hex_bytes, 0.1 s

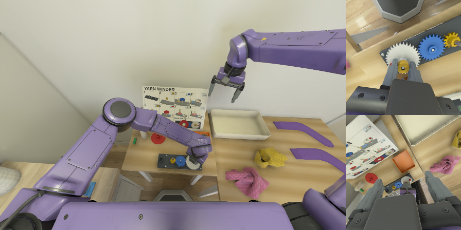R 224 363 395, 0 100 0, 91 0 -42, 94. L 118 664 200, -1 100 0, -78 -1 63, 26. Base. Head 0 52. Camera 726, 0 79 62, 100 0 0

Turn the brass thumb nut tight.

8008008008008008000008008008007FA7FAAC6FF4800800800800800
